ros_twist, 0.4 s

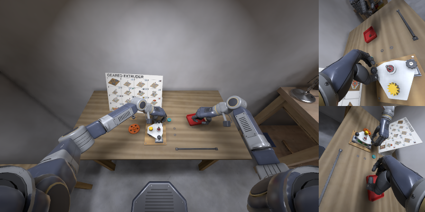R 480 -251 127, 0 0 -100, 34 94 0, 10, tips 17 29 107, 18 65 108, 6 43 74, -10 40 66, -21 39 60. L 525 0 76, 0 1 -100, -33 94 1, 31, tips 15 -23 125, 24 -70 125, 6 -70 125, -10 -41 63, -22 -39 57. Base. Head 0 50. Camera 111 0 733, 64 0 -77, 0 -100 0

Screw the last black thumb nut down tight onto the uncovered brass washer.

right_twist: {linear: {x: 0.000, y: -0.001, z: 0.000}, angular: {x: 0.00, y: 0.00, z: 0.00}}
right_gripper: {position: 0.010}
right_thumb: {thumb_x: 0.000, thumb_y: 0.000, thumb_z: 0.000}
right_index: {index_x: 0.000, index_y: 0.000, index_z: 0.000}
right_middle: {middle_x: 0.000, middle_y: 0.000, middle_z: 0.000}
right_ring: {ring_x: 0.000, ring_y: 0.000, ring_z: 0.000}
right_little: {little_x: 0.000, little_y: 0.000, little_z: 0.000}
left_twist: {linear: {x: 0.005, y: 0.003, z: 0.001}, angular: {x: 0.00, y: 0.01, z: 1.63}}
left_gripper: {position: 0.031}
left_thumb: {thumb_x: 0.000, thumb_y: 0.000, thumb_z: 0.000}
left_index: {index_x: 0.000, index_y: 0.000, index_z: 0.000}
left_middle: {middle_x: 0.000, middle_y: 0.000, middle_z: 0.000}
left_ring: {ring_x: 0.000, ring_y: 0.000, ring_z: 0.003}
left_little: {little_x: 0.002, little_y: 0.001, little_z: 0.003}
cmd_vel: {linear: {x: 0.000, y: 0.000}, angular: {z: 0.000}}
head: {pan: 0.00, tilt: 0.00}
